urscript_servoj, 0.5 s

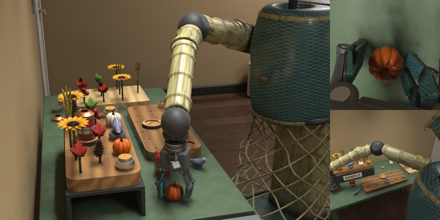R joints 108 -16 38 52 -35 -64 10, 877 238 29, 0 0 -100, 58 -82 0, 71. Torso joints 555. Camera 1636 1154 746, -58 -73 -35, -79 62 0
servoj([1.8868, -0.2759, 0.6580, 0.9071, -0.6169, -1.1091, 0.1730])
rq_move(94)
set_torso([0.555])

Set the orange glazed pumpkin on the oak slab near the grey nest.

servoj([1.8859, -0.2760, 0.6579, 0.9060, -0.6166, -1.1098, 0.1724])
rq_move(151)
